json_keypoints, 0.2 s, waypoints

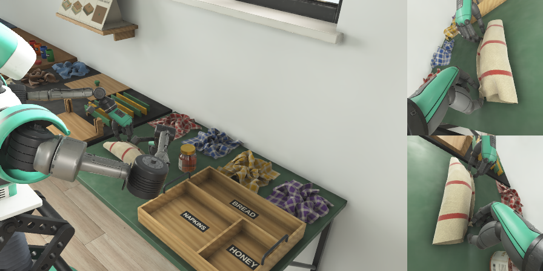R 538 -81 23, 0 -1 -100, 43 90 -1, 27, tips 15 26 125, 21 67 125, 4 68 126, -13 68 122, -28 70 109. L 544 146 21, 0 0 -100, -43 90 0, 15, tips 16 -26 125, 15 -68 125, 6 -44 74, -10 -40 66, -22 -39 60. Base. Camera -212 -1034 888, 62 58 -52, 70 -71 5
{"right": {"points": [537.5, -80.0, 142.9, 527.7, -102.0, 23.1, 547.9, -60.0, 22.8], "thumb": [14.8, 25.8, 124.5], "index": [21.0, 67.1, 125.4], "middle": [3.7, 67.7, 125.5], "ring": [-12.9, 68.1, 121.9], "little": [-27.5, 69.7, 109.2]}, "left": {"points": [544.4, 146.5, 140.7, 537.0, 162.0, 20.7, 552.0, 130.4, 20.8], "thumb": [15.6, -25.8, 124.6], "index": [15.4, -67.5, 125.3], "middle": [6.2, -44.0, 73.7], "ring": [-9.8, -40.2, 66.2], "little": [-21.5, -38.8, 59.5]}, "base": [0.0, 0.0, 0.000]}

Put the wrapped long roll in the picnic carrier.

{"right": {"points": [547.1, -82.9, 174.8, 536.0, -104.0, 54.9, 560.2, -63.1, 54.8], "thumb": [14.6, 25.1, 124.8], "index": [20.8, 67.8, 125.6], "middle": [3.7, 68.7, 125.3], "ring": [-12.8, 67.4, 121.2], "little": [-27.5, 69.8, 109.2]}, "left": {"points": [560.2, 151.9, 173.6, 552.1, 167.9, 53.7, 567.1, 136.4, 53.6], "thumb": [15.9, -26.0, 123.8], "index": [15.3, -67.7, 125.3], "middle": [6.1, -44.0, 73.1], "ring": [-9.9, -40.2, 65.7], "little": [-20.9, -38.7, 59.2]}, "base": [0.5, 0.4, 0.000]}
